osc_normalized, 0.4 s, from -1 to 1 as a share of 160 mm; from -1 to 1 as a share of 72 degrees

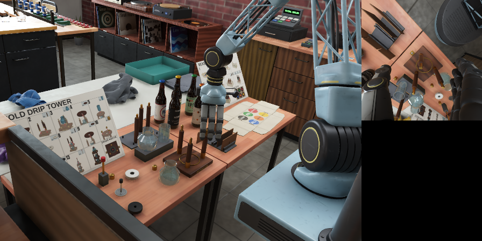R 551 -133 188, -1 0 -100, -70 71 0, 152, tips 0 -90 177, 30 91 178, 0 90 179, -30 91 178. Base. Camera -95 791 772, 58 -67 -46, -72 -69 10

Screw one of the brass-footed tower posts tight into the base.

[0.008, -0.005, 0.066, 0.000, -0.007, 0.073, -0.85, 0.000, 0.074, 0.004, 0.000, -0.074, 0.001, 0.000, -0.063, -0.001, 0.000, -0.069, 0.001, 0.000, 0.000, 0.000]
